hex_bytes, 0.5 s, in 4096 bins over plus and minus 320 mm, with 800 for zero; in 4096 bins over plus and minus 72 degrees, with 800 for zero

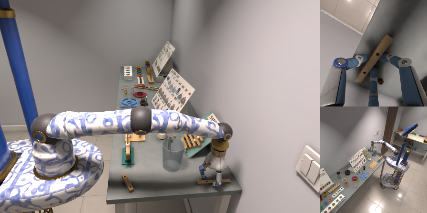R 266 687 673, 1 100 -1, -14 1 99, 34, tips 0 -25 146, 22 13 145, -22 12 145. Base. Camera 701, 2 45 89, 100 -5 0

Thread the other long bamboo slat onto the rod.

8007FB7E6800800800CDC80083E7FC7CE7DF7FC8387E77F9800800800
